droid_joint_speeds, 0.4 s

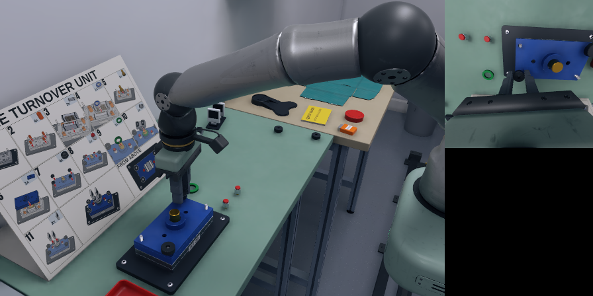R joints -63 53 -55 91 47 62 168, 540 268 930, 0 0 -100, -14 99 0, 24. Torso joints 537. Base. Camera 157 808 1467, 39 -74 -54, -88 -48 1

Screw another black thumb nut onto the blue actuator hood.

[0.00, 0.00, 0.00, 0.00, 0.00, 0.00, -0.01, 0.68, 0.000, 0.000, 0.000, 0.000]
